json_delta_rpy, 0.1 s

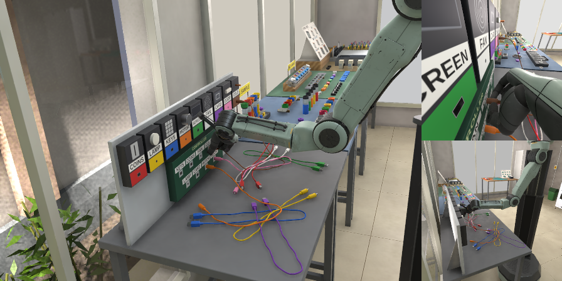R 433 -586 953, 38 -45 -81, -77 -64 0, 0, tips 18 44 126, 25 69 130, 8 54 75, -14 52 67. Base. Camera 831 767 1550, -26 -89 -36, -95 31 -8

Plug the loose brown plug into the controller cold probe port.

{"arm": {"position": {"x": -2.8, "y": 0.6, "z": 0.4}, "thumb": {"thumb_x": -1.0, "thumb_y": -4.1, "thumb_z": 2.1}, "index": {"index_x": -1.5, "index_y": 4.1, "index_z": 3.0}}}
